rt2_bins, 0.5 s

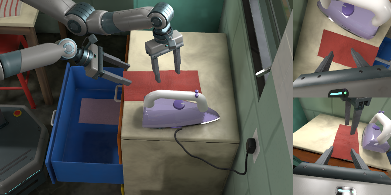R 679 425 1059, 50 65 -57, 79 -61 0, 73. L 795 528 1076, 18 2 -98, -25 -97 -6, 74. Camera 1484 -237 2200, -46 44 -78, 68 73 1

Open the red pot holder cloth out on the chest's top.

0 128 128 128 128 128 128 109 150 151 134 136 105 206 108
